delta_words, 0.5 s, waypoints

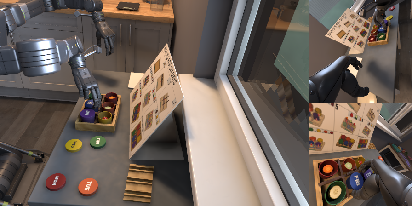R -208 569 817, 0 100 -2, 64 -2 -77, 64, tips 15 7 124, 24 86 126, 6 86 125, -10 42 57, -22 41 52. L -214 498 1168, 0 100 0, -68 1 73, 64, tips 15 -7 124, 24 -86 125, 6 -86 125, -10 -40 66, -21 -39 59. Base. Camera 641, 5 56 82, 100 -8 0

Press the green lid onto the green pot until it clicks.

R right 28 up 13 near 84 tipaway 1 ccw 5 open 6t500497500i500503500m500503500r501497507l501498507 L left 1 near 1 tipaway 0 open 1t500500500i500500500m500500500r500500500l500500499 B500500500
